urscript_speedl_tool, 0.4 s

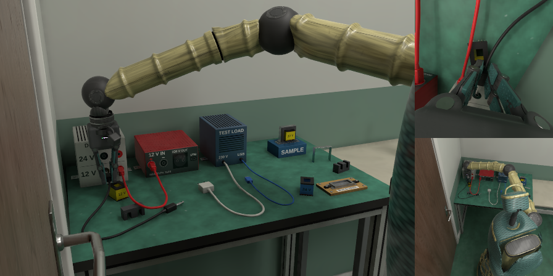R -282 447 1024, 0 100 3, -94 1 -33, 15. Base. Camera 505, 0 32 95, 100 1 0

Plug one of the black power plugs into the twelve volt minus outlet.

speedl(in_tool([-0.030, 0.003, 0.004, -0.01, 0.03, 0.00]), a=5)
rq_move(255)
set_base([0.000, 0.000, 0.000])
